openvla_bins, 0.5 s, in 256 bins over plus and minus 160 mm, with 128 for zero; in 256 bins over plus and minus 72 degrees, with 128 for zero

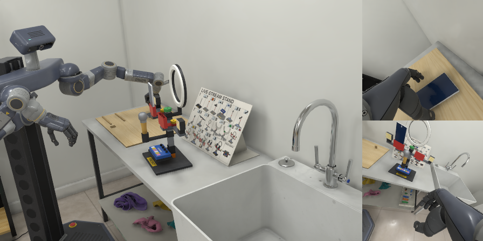R -453 81 1441, 4 86 51, 98 -13 14, 40, tips 15 19 125, 21 75 125, 4 74 125, -13 75 121, -28 77 110. L -169 -89 2416, 8 93 36, 55 26 -79, 84, tips 15 3 124, 24 -97 126, 6 -96 125, -10 -40 66, -22 -39 59. Base. Camera 828, -8 -93 -36

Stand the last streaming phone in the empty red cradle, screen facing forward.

128 128 128 128 128 128 107 128 128 128 128 128 128 128 128 128 128 128 128 128 128 128 131 140 137 128 127 128 223 128 128 128 128 128 128 128 128 128 128 128 128 128 128 128 128 128 128
